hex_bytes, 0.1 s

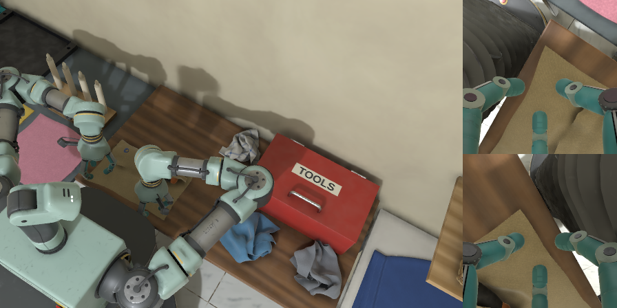R -129 1178 509, -5 99 -10, -100 -5 1, 39, tips 0 -28 147, 24 14 146, -24 13 146. L -312 1168 624, -6 98 -18, -51 13 85, 39, tips 0 28 146, 24 -13 147, -24 -14 147. Base. Camera 1232, 9 85 52, 99 -10 0

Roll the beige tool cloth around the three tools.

8028028117F980B800B9B8008008008008008008008008008307EE8337F67FE786B87800800800800800800800800800800800800
